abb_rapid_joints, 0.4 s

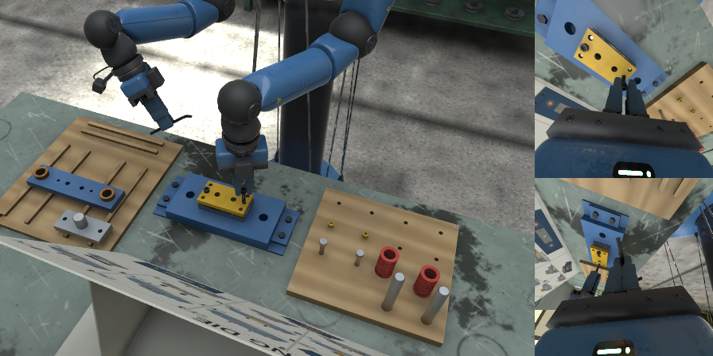R joints 26 -5 114 34 -111 -123, 402 -244 135, 15 50 -85, -92 -24 -31, 5. L joints -31 24 76 0 -99 52, 509 -43 93, 1 0 -100, -36 93 0, 12. Torso joints 825. Base. Camera 1111 138 842, -64 -14 -75, -22 98 1
T_ROB_R: MoveAbsJ [25.9,-4.6,114.1,33.5,-111.1,-122.8], vmax, fine, tool0;
T_ROB_R: g_MoveTo 5.3;
T_ROB_L: MoveAbsJ [-31.2,23.7,75.6,-0.2,-99.1,52.0], vmax, fine, tool0;
T_ROB_L: g_MoveTo 12.0;
Set_torso [824.9];
Set_base [0.0,0.0,0.0];

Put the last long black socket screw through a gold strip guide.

T_ROB_R: g_MoveTo 0.0;
T_ROB_L: MoveAbsJ [-31.2,23.5,74.2,-0.2,-97.4,52.0], vmax, fine, tool0;
T_ROB_L: g_MoveTo 0.0;
Set_base [-0.1,0.0,0.0];
